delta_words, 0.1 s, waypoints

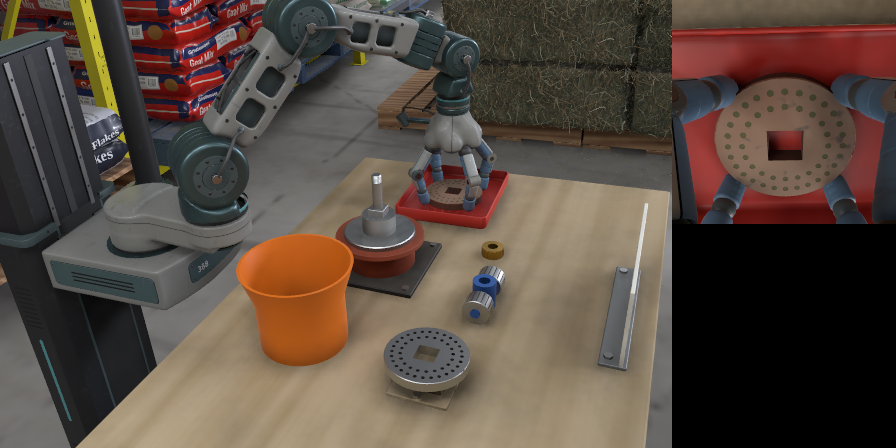R 177 584 1156, 0 100 0, 94 0 33, 101, tips 0 -58 157, 60 0 157, 0 61 157, -60 0 158. Base. Camera 605, -4 48 87, 100 8 0

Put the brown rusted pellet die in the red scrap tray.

R up 2 tipaway 0 close 14t500528494i456503488m500456488r544504488 B501500500
